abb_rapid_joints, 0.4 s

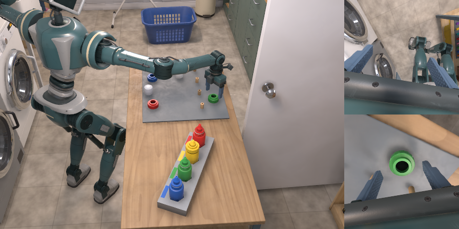R joints 72 85 -81 61 -88 82 -5, 352 -681 862, -2 -2 -100, -33 -94 2, 81. L joints 119 87 -84 126 -68 116 -136, 286 367 1077, 1 0 -100, 0 -100 0, 110. Torso joints 351. Base. Camera -975 -1237 2017, 63 38 -68, 52 -85 0
T_ROB_R: MoveAbsJ [71.6,85.0,-80.7,60.8,-88.3,82.0,-5.2], vmax, fine, tool0;
T_ROB_R: g_MoveTo 81.0;
T_ROB_L: MoveAbsJ [118.6,87.0,-84.4,125.5,-67.5,116.0,-136.1], vmax, fine, tool0;
T_ROB_L: g_MoveTo 110.0;
Set_torso [351.0];
Set_base [0.0,0.0,0.0];

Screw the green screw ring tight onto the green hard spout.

T_ROB_R: MoveAbsJ [67.2,83.5,-82.6,58.6,-85.3,76.4,-6.4], vmax, fine, tool0;
T_ROB_R: g_MoveTo 65.7;
Set_base [-0.2,-0.1,0.0];
